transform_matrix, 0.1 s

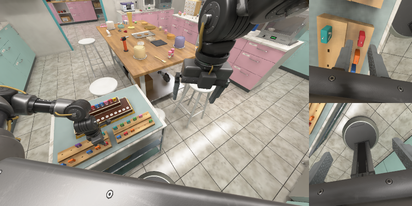R 377 -86 498, 0 0 -100, 0 -100 0, 110. L 314 361 106, 0 0 -100, -79 -61 0, 29. Camera 127 10 750, 64 9 -77, 13 -99 0
right matrix: 1.000 -0.001 -0.001 0.377 -0.001 -1.000 0.000 -0.086 -0.001 0.000 -1.000 0.498; gripper: 0.110
left matrix: 0.614 -0.789 -0.003 0.314 -0.789 -0.614 0.003 0.361 -0.004 0.001 -1.000 0.106; gripper: 0.029

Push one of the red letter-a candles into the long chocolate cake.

right matrix: 1.000 -0.002 -0.001 0.377 -0.002 -1.000 0.000 -0.086 -0.001 0.000 -1.000 0.499
left matrix: 0.614 -0.789 -0.003 0.314 -0.789 -0.614 0.002 0.361 -0.004 0.001 -1.000 0.098
